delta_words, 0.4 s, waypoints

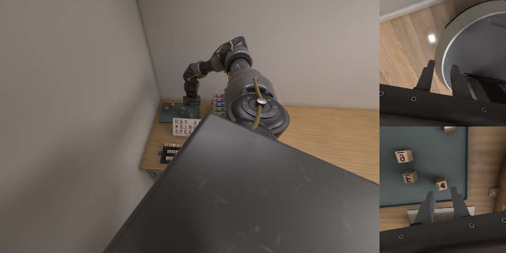R 13 648 631, 0 100 0, 100 0 8, 30. L -154 1094 -278, 0 100 -1, 53 0 85, 30. Base. Head -58 53. Camera 1574, 0 80 61, 100 0 0

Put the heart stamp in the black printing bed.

R left 2 down 42 away 2 tipaway 0 L right 0 B500500500
